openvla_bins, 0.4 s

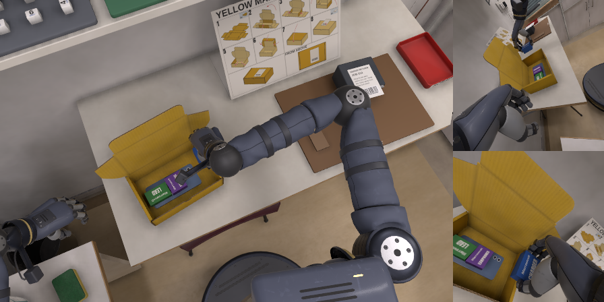R -65 10 1000, 0 35 93, -48 -82 31, 53, tips 15 12 124, 21 80 125, 4 80 125, -13 80 122, -28 75 109. L -380 188 909, 0 35 94, -67 69 -26, 31, tips 15 -24 124, 21 -70 126, 4 -69 125, -13 -70 122, -28 -72 109. Base. Camera 1945, 0 -35 -94

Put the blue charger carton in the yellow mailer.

95 154 154 128 124 117 100 128 128 128 128 128 128 128 128 128 128 128 128 128 128 128 128 128 128 128 128 128 82 128 128 128 128 128 128 128 128 128 128 128 128 128 128 128 128 128 128
